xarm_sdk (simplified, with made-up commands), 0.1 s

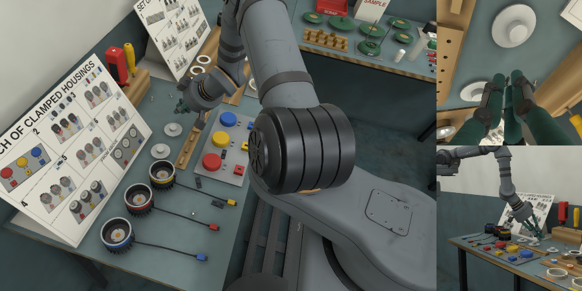R 518 -429 857, 52 -28 -81, 43 90 -3, 11. Base. Camera 272 199 1521, 10 -62 -78, -95 -28 10
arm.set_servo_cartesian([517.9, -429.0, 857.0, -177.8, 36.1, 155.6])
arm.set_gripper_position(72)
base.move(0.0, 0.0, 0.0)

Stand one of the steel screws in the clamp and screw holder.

arm.set_servo_cartesian([501.7, -425.3, 856.8, -167.7, 33.7, 178.4])
arm.set_gripper_position(52)
